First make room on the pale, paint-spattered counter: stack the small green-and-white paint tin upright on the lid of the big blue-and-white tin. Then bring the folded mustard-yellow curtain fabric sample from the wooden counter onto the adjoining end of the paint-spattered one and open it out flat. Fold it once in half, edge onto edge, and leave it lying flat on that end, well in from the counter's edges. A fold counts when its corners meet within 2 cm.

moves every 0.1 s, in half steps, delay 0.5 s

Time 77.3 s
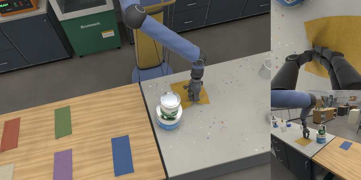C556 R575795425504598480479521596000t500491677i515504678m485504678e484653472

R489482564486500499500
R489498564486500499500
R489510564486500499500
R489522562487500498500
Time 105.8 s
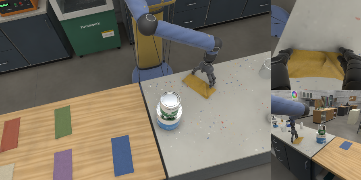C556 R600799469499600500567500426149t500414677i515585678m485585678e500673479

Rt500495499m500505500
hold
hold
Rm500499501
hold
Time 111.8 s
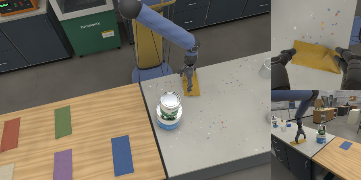C556 R567790457501600500482500598123t500425677i515571678m485570678e480638472

R516494484500462500500t500509500i500488500m500488500e508522501
R514496483499462498500t500510500i500495500m500495500e508516501
R513498484499464498500t500510500i500495500m500495500e508516501
R513494481498464501500t500509500e511520501
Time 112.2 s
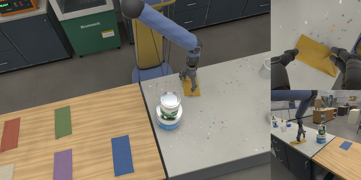C556 R569790453500600500456500590100t500433677i515556678m485556678e483638472

R514498486498462501500t500500499i500499500m500499500e518518503
R517494483500462500500t500511499i500490499m500490499e518514503
R517494483500464500500t500503500i500499500m500499500e514518501
R514498483499464498500t500505500m500501500e517514504
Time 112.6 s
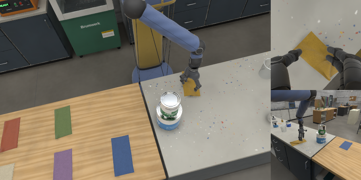C556 R572789449501600500433500574077t500445677i515545678m485545678e485639473

R513494481499464498500t500501500e518502503
R510496484500468500500t500502500e515512503
R511496491500476500500e512520498
R508496494498482501500e508520501
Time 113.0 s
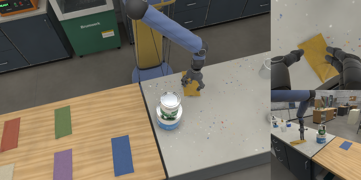C556 R575789445500600500415500553063t500453676i515539678m485539678e487641473

hold
R503502503
hold
hold
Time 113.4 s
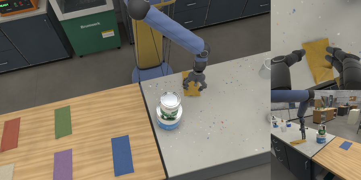C556 R577788442501600500406500533064t500455676i515541678m485542678e490642474

R501510502
R500522503
R500536503
R498540501
R500536503
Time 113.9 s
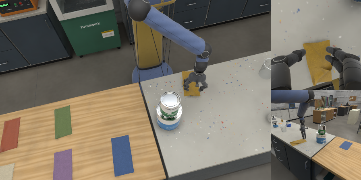C556 R578788440500600500403500525063t500456677i515542678m485542678e491643474

R498524501
R500516503
R500514503
hold
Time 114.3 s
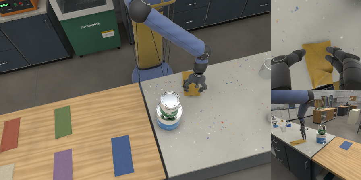C556 R578793440500600500403500526063t500456677i515542678m485542678e491647474

Ri500501501
hold
hold
R499508514500498497500
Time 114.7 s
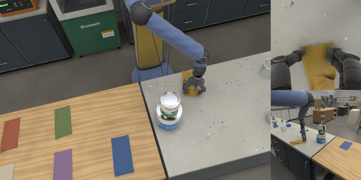C556 R577799440500600500403500526063t500456677i515541678m485542678e492651474

R496506527i500501501
R492506546500498500500i500502501
R489506562500496500500m500501501
R488506570i500504501
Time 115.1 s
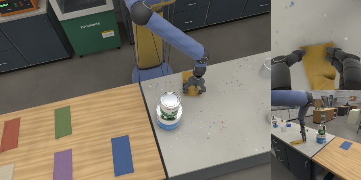C556 R577799440500600500403500526063t500456676i515542678m485542678e493652475

R487506568502496499500
R489506567m500502501
R489506567502496499500i500503501
R487506568502496499500m500503501e486502496
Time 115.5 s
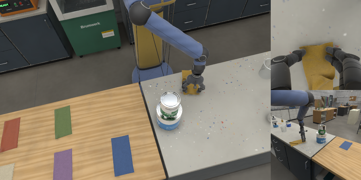C556 R576799446499600499403500524062t500456676i515541678m485542678e491651474

R487506568502496499500i500503501e485502497
R489506564m500503501e487504498
R491506557502498499500
R491506552m500503501
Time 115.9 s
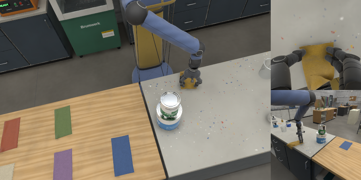C556 R573799458500600499402500522062t500456676i515542678m485541678e486649473

R492506549
R493506545
R494506539
R496506527i500503501
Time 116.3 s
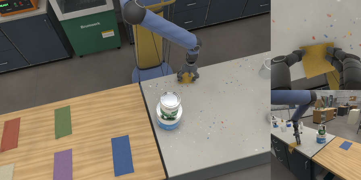C556 R571799469500600499402500519063t500456676i515542678m485542678e484647472

hold
Ri500502501
R500506506
Rt500500501m500502500
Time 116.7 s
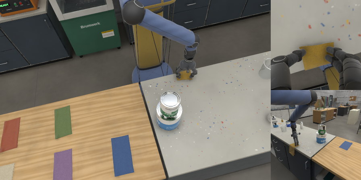C556 R569799479499600500402500518063t500456676i515543678m485542678e483647472

hold
hold
hold
hold
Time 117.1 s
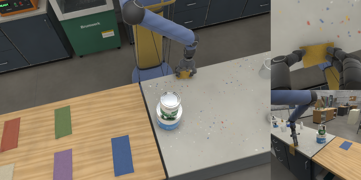C556 R569799481499600500402499518064t500456676i515543678m485542678e483648472

hold
hold
Rt500500499m500501500
hold
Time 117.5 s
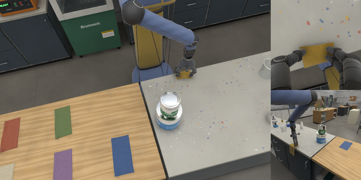C556 R568799481500600500402500518064t500456677i515543678m485543678e482648472

R501506504
R504506492i500502501m500501500
R506506479
R509506467t500499500i500501501
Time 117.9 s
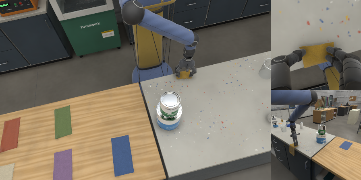C556 R568799481500600500402500518064t500456677i515543678m485543678e482648472

R510506463
R509506461i500499501m500499500
R509506461
R508506459t500499501
